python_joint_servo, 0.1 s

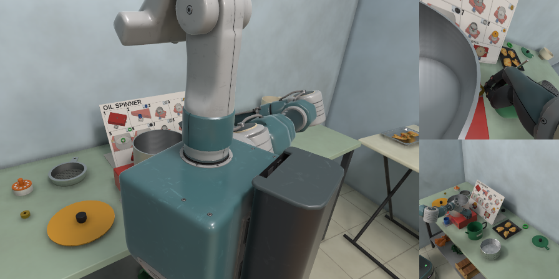R joints 66 94 -89 109 43 -52 90, 447 -502 884, 11 9 -99, 65 -76 0, 0, tips 17 50 117, 24 54 125, 5 42 119, -10 43 56, -22 42 51. Torso joints 698. Base. Camera -165 294 1488, 51 -73 -46, -80 -60 6
arm.servo_j([1.154, 1.641, -1.556, 1.900, 0.756, -0.900, 1.567])
arm.gripper.move(0.000)
arm.move_thumb(0.017, 0.050, 0.117)
arm.move_index(0.024, 0.054, 0.125)
arm.move_middle(0.005, 0.042, 0.119)
arm.move_ring(-0.010, 0.043, 0.056)
arm.move_little(-0.022, 0.042, 0.051)
torso.move(0.698)
base.move(0.000, 0.000, 0.000)

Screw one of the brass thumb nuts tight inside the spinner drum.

arm.servo_j([1.156, 1.635, -1.554, 1.908, 0.757, -0.897, 1.569])
arm.gripper.move(0.017)
arm.move_thumb(0.015, 0.022, 0.122)
arm.move_index(0.025, 0.073, 0.127)
arm.move_middle(0.005, 0.069, 0.125)
arm.move_ring(-0.010, 0.042, 0.061)
arm.move_little(-0.021, 0.039, 0.058)
